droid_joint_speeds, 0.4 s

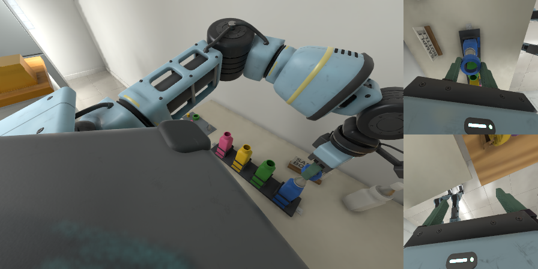R joints 123 80 -86 129 -80 100 -130, 352 -363 251, 0 -1 -100, 0 -100 1, 110. L joints 129 19 -106 91 106 -79 151, 500 62 210, 0 1 -100, -99 13 0, 42. Torso joints 447. Base. Head 58 47. Camera 132 69 561, 36 59 -73, 85 -52 0

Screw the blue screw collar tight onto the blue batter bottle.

[0.00, 0.00, 0.00, 0.00, 0.00, 0.00, 0.00, 0.00, -0.13, -0.01, -0.06, 0.00, -0.12, 0.11, 0.03, 0.70, 0.000, 0.000, 0.000, 0.000, 0.00, 0.00]
